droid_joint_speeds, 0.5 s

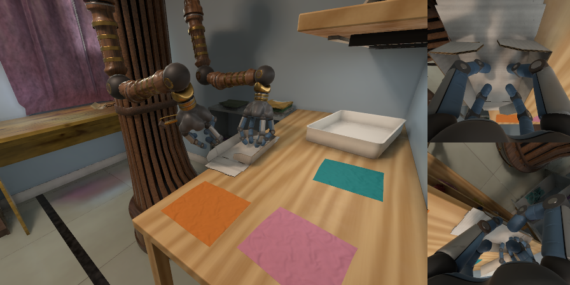R joints -15 -2 16 106 23 -104 -89, 508 -149 867, -3 37 -93, -6 93 37, 15, tips 0 0 179, 34 0 132, 0 35 132, -34 0 132. L joints -19 9 9 89 12 -94 -120, 601 74 828, 2 -24 -97, 66 73 -17, 55, tips 0 38 178, 38 0 179, 0 -37 179, -37 0 179. Torso joints 546. Base. Camera 1010 -642 1178, -62 68 -40, 75 66 -4

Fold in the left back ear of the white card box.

[0.00, -0.03, -0.01, -0.15, -0.01, 0.16, -0.06, 0.92, 0.000, 0.000, 0.000, 0.000, 0.000, 0.000, 0.000, 0.000, 0.000, 0.000, 0.000, 0.000, 0.00, 0.00, 0.00, 0.00, 0.00, 0.00, 0.00, 0.67, 0.000, -0.003, -0.001, 0.000, 0.000, 0.000, 0.000, 0.000, 0.000, 0.000, 0.000, 0.000, 0.000, 0.000, 0.000, 0.000]
